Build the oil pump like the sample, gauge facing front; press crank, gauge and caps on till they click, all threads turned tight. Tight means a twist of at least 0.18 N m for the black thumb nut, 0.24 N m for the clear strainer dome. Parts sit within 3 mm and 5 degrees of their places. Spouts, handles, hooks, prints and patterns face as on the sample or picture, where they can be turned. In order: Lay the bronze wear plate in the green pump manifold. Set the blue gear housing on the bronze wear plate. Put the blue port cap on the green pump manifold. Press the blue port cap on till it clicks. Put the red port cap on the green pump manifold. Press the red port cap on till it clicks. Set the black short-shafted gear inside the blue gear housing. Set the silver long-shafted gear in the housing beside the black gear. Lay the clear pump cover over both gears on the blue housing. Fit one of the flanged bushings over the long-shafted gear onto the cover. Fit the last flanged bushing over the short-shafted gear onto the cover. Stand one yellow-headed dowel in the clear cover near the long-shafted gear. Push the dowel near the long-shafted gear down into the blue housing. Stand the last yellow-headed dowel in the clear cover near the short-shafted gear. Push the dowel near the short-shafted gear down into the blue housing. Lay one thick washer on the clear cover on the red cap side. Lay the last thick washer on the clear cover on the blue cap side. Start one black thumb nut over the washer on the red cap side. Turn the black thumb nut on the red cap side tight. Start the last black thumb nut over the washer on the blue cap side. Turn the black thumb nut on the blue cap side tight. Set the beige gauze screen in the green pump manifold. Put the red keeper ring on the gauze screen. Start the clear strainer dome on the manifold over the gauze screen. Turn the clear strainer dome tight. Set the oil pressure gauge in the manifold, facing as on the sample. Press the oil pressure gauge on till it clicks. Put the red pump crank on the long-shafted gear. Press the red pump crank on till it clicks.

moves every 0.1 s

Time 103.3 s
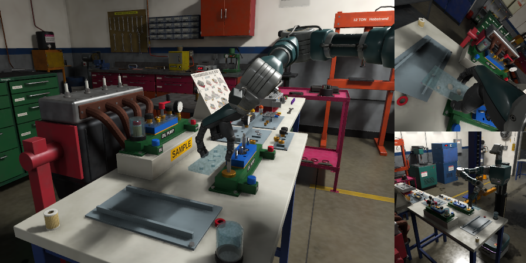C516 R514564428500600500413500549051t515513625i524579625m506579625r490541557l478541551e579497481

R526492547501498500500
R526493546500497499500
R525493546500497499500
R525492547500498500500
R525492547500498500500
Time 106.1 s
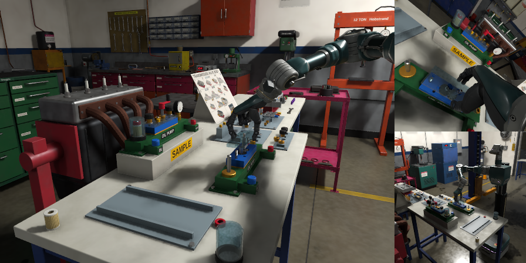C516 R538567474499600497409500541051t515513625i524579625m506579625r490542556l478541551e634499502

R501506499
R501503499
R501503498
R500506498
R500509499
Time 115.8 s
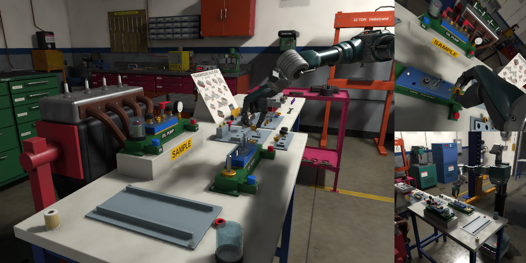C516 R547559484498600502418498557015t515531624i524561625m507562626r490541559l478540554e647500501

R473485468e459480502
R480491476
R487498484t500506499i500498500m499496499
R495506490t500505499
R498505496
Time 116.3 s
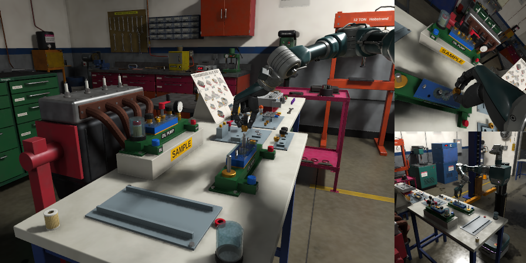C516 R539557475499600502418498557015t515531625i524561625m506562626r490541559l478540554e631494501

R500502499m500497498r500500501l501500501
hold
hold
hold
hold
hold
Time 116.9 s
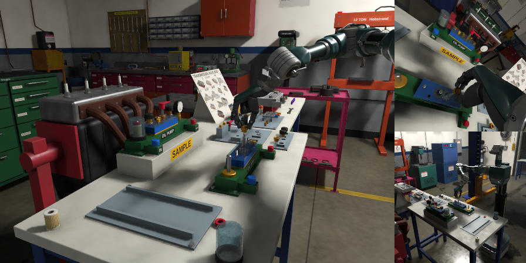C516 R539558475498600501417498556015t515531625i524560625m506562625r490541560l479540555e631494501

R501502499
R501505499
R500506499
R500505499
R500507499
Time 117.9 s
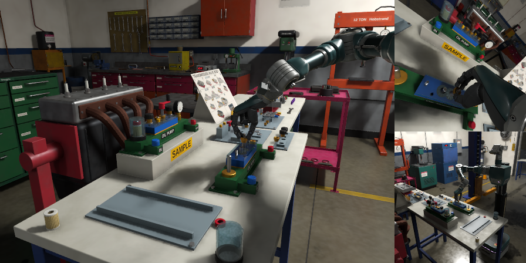C516 R539568475499600501417498556015t515531625i524560625m506562625r490541560l479540555e629498501

R501513498
R501512498500500501500
R500509499
R500505499
hold
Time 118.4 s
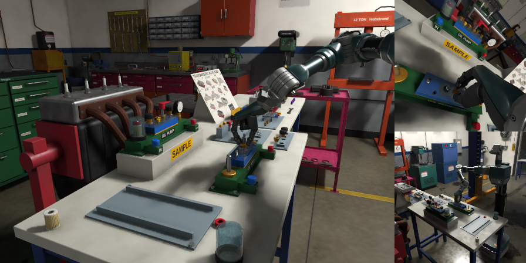C516 R539572475498600501418497556016t515531625i524560625m506562625r490541560l479540555e629500501

hold
Rt499506498m500496499
Rt499507498r500500499l500500499
Rt500505499m500497499
R501500499t500502500i500499500m500499500l500500499
Rt500499500i500501500m500501500r500500501l500500501
R501500498t500499500i500502500m500502500r500500501
Rt500498500i500503500m500502500
R501499498t500497500i500503500m500503500
R501498498t500495500i500506500m500505500r500500501
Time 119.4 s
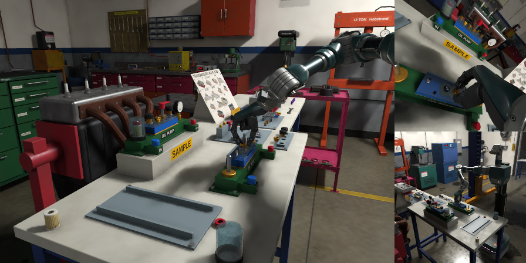C516 R539572475498600501418497556021t515528625i524563626m506564625r490541560l478540555e629500501

R501494498t500497500m500506500r500500502l500500502
R501492498m500503500r500498503
R502493499m500500501r500498503
R502496499501500501500m500499500r500499503l500500502
Rm500499500
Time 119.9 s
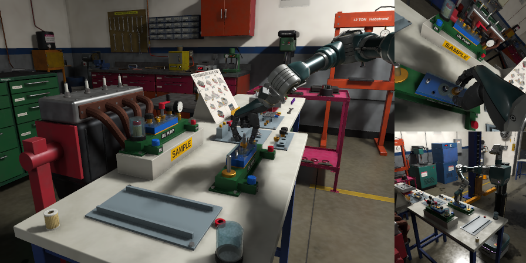C516 R539570475498600501418497556029t515525625i524568626m506569626r491539564l478540557e630499501

R501499498r499501502l501499502
Rt500501500
hold
Rt500504500i500497500m500497500
Rt500506500i500494500m500492500
Rt500506500m500495500
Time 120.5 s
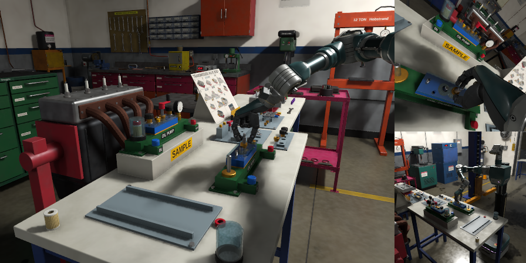C516 R540570474497600502418496556020t515530625i524564626m506563625r490540566l479539559e630499501

Rt500505500i500494500m500495500
Rt500505500i500495500m500495500
Rt500504498i499497499m500497499r500500499
Rt500502500i500498500m500498500r501500500
Rt500503499i500498499m500499499
Rt500506498i500496499m500497498r500500498l500500499
Rt501511496i499495498m500495497r500500497l500500497
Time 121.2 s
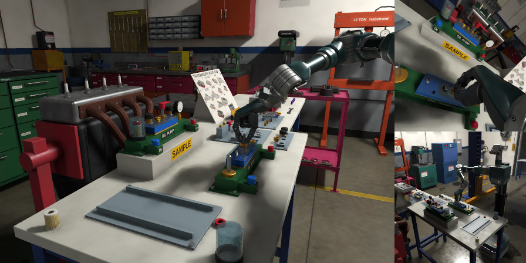C516 R540570475497600502418496556006t515537624i524557625m506559625r491540566l479539559e630499501

Rt500507498m500496499l501500497
R500501498i499497499r500500497
R500504498r500500497l501501498
R501507499l500500498
R501510499t501507497m500496498r500500497l500500498
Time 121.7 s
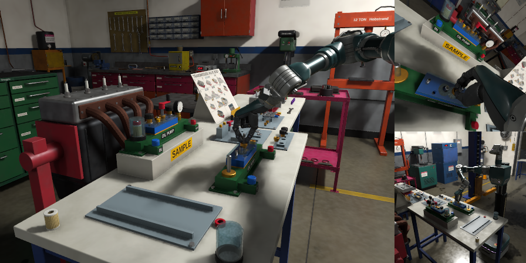C516 R539570474496600502417496556004t515538623i523556624m506557624r491540561l479540555e630500501

R501512499t501508497i499497499l500500498
R501514499r500500497l500501498
R502514499t501508498r499501498l500501498
R502514499
hold
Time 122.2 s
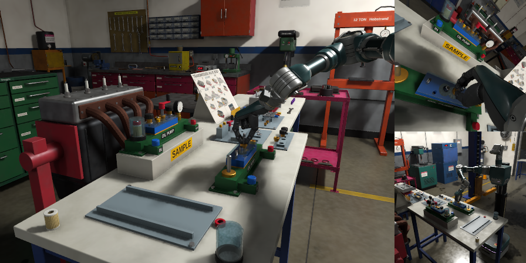C516 R539571474495600503417494556003t515539623i523555624m506557623r490540558l479540552e629500501

Rr500501499l500501499
R502510499
R502506499
R501505499r500501499
R501505499e500498501
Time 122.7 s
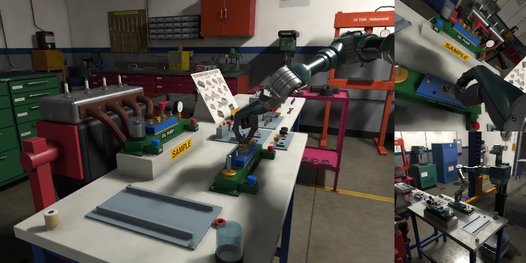C516 R539571474496600502417495556003t515539623i523555624m506557624r490541557l478542551e629500501

Re500498501
hold
R502505499
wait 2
R501504499t500504499i500499500m500498500
Rt499500500i500499500m500499500
R502504498t500501500i500499500m500499500
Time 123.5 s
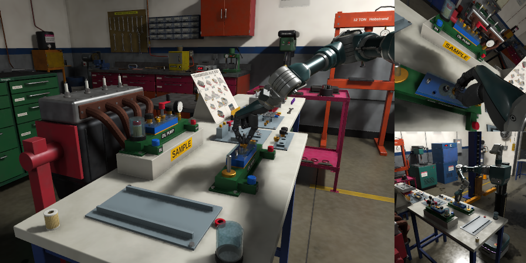C516 R539571474496600502417496556004t515538623i523556624m506558624r490542556l478542551e629499501

Rt500501500m500499500
Rm500499500
R502502498m500499500
R502500498m500499500
R502498498t500502499
R501497499
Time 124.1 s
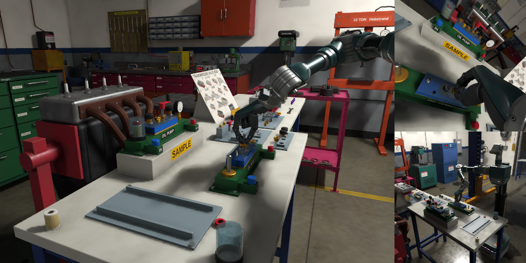C516 R539571474497600502418496556005t515537624i523556625m506558624r490542556l478542551e629499501

Rt500503499
Ri499499499m500499499
hold
Rt500504499
hold
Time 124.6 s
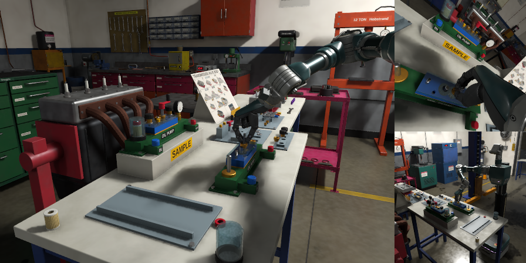C516 R540570474497600502418496556005t515537623i523556624m506558624r490542556l478542551e630499501

Rt501500500i500502500m500501500r500498510l501497508
Rt501503499i501500500m500499500r500498509
Rt501507498i500497499m500497499r500500504l500499504
Rt500508498i499495499m500495499r500500497l500501498
Rr500500497
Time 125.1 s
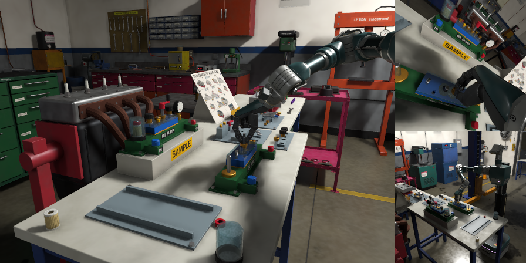C516 R540570474497600502418496556004t516539623i524557624m507558625r490541562l479539557e630499501

R501501498m499495498r500500497l501501498
R501505498r500500497l501501498
R501508498t500506498m500496498l500501498
R501510499i500497499m500497499r500501497l500500498
R501513499l500500498
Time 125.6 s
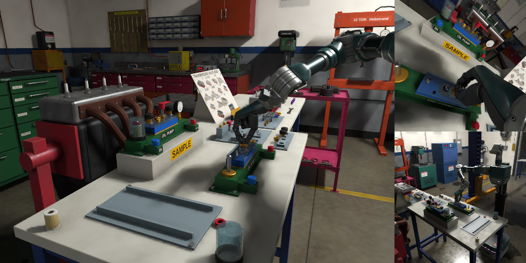C516 R539571474496600502417495556003t515539623i523556624m506557624r490540558l479541553e629500501

R501515499t501507498l500501498
R501515499t501508497r499501499
R502516499
Rr499501499
R502513499r500501499
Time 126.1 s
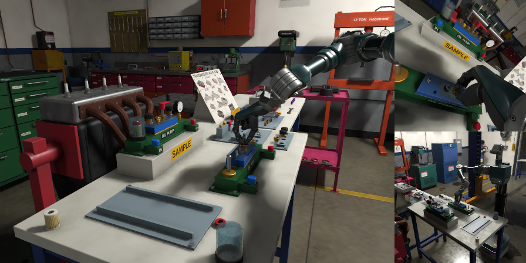C516 R539572474495600503418494556002t515539622i523555624m506558624r490542556l478542551e629500501

R501508499
R501504499
R501502499
R501502499
R501502499
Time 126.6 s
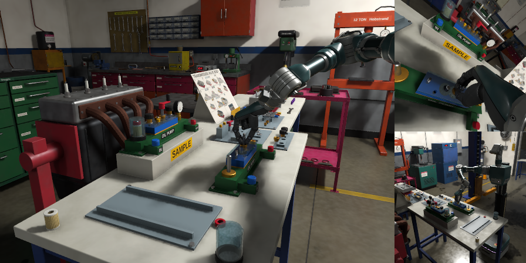C516 R539572474497600502417496556003t515539622i523556624m506558624r490542556l478542551e629500501

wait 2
R501502499t501504499i500499499m500498499
Rt500500499i500499500m500499500
Rt500501500i499500500m500499500
R501501499t500501500i499500500m500499500
Rt500501500m500499500
R501499499m500499500
R501493499i501499500m500499500
R501484499t500502500m500499500
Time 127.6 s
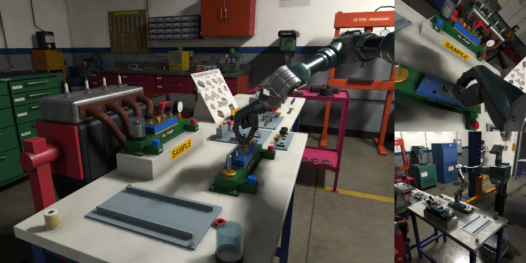C516 R539570475497600502418497556005t515538623i524557625m506559625r490542556l478542551e630500501

R501475499t500502499m500499499
R501471499500501500500t500503499
R505472506499503499500t500501500i499500500r500499501l500499501
R509479512499505498500t500497501i500502500m500501500r500497503l500498504
R509501512499506498500t500496502i500503501m501502501r500498506l500499503e509496500
